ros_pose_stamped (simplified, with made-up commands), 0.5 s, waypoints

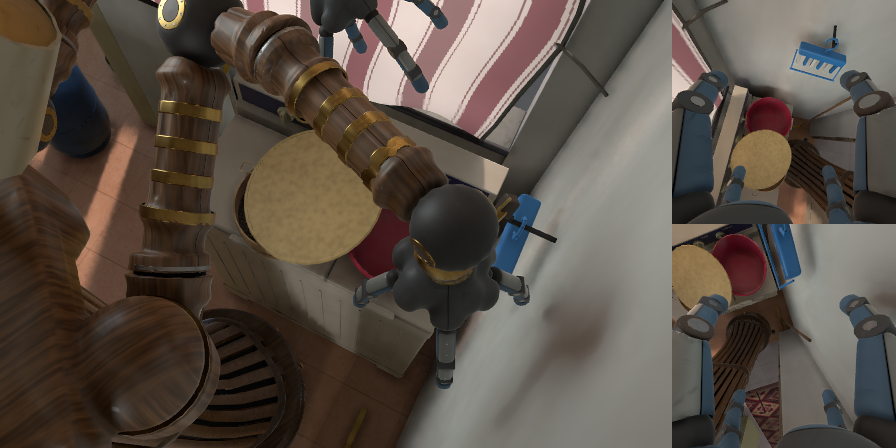R 443 -364 743, 11 -4 -99, -60 -80 -3, 195, tips 0 -110 179, 109 0 179, 0 109 179, -109 0 179. L 631 -4 737, 22 -55 -81, -14 -84 53, 195, tips 0 110 179, 110 0 179, 0 -110 179, -110 0 179. Camera 203 -456 1532, 22 31 -92, 81 -59 0
right_pose: {position: {x: 0.4430, y: -0.3636, z: 0.7428}, orientation: {x: 0.947, y: -0.315, z: 0.060, w: 0.002}}
right_gripper: {position: 0.1954}
right_thumb: {thumb_x: 0.0000, thumb_y: -0.1096, thumb_z: 0.1789}
right_index: {index_x: 0.1094, index_y: 0.0000, index_z: 0.1790}
right_middle: {middle_x: 0.0000, middle_y: 0.1094, middle_z: 0.1790}
right_ring: {ring_x: -0.1094, ring_y: 0.0000, ring_z: 0.1790}
left_pose: {position: {x: 0.6314, y: -0.0036, z: 0.7369}, orientation: {x: 0.950, y: -0.035, z: 0.125, w: 0.284}}
left_gripper: {position: 0.1954}
left_thumb: {thumb_x: 0.0000, thumb_y: 0.1098, thumb_z: 0.1788}
left_index: {index_x: 0.1098, index_y: 0.0000, index_z: 0.1788}
left_middle: {middle_x: 0.0000, middle_y: -0.1098, middle_z: 0.1788}
left_ring: {ring_x: -0.1098, ring_y: 0.0000, ring_z: 0.1788}

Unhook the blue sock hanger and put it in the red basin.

right_pose: {position: {x: 0.4429, y: -0.3638, z: 0.7427}, orientation: {x: 0.947, y: -0.316, z: 0.060, w: 0.001}}
left_pose: {position: {x: 0.6211, y: -0.1296, z: 0.6548}, orientation: {x: 0.829, y: 0.029, z: 0.171, w: 0.531}}
left_middle: {middle_x: 0.0000, middle_y: -0.1099, middle_z: 0.1788}
left_ring: {ring_x: -0.1099, ring_y: 0.0000, ring_z: 0.1788}
